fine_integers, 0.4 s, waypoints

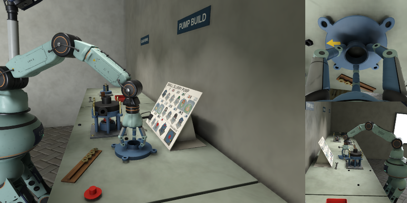R 549 -319 885, 1 0 -100, -27 -96 0, 57, tips 0 -36 147, 32 18 147, -31 18 147. Base. Camera 412 -1109 1258, 27 94 -22, 96 -27 1
54949,-31892,88500,-31101,4293,-107,5679,0,-3605,14729,3181,1845,14711,-3143,1829,14673,0,0,0

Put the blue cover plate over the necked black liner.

54930,-31909,88496,-31101,4293,-105,3815,0,-725,13566,-204,-183,12953,157,-53,13000,59,32,0
